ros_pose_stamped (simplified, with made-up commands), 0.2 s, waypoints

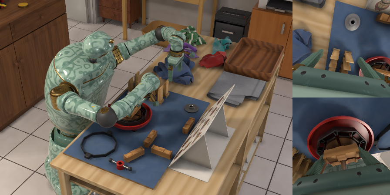R 440 -33 96, -43 0 -90, 0 -100 0, 99. L 540 241 184, -1 1 -100, 1 -100 -1, 110. Base. Camera 1235 -1454 1297, -37 73 -57, 89 46 1
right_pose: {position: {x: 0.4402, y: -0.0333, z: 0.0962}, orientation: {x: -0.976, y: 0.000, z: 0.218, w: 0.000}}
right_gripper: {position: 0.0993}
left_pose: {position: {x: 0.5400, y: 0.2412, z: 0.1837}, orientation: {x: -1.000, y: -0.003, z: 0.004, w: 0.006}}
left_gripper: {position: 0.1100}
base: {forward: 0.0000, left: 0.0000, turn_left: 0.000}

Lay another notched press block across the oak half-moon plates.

right_pose: {position: {x: 0.4405, y: -0.0331, z: 0.0858}, orientation: {x: -0.976, y: 0.001, z: 0.219, w: 0.000}}
right_gripper: {position: 0.0893}
left_pose: {position: {x: 0.5406, y: 0.2405, z: 0.1833}, orientation: {x: -1.000, y: -0.004, z: 0.000, w: 0.006}}
base: {forward: -0.0004, left: 0.0001, turn_left: 0.000}
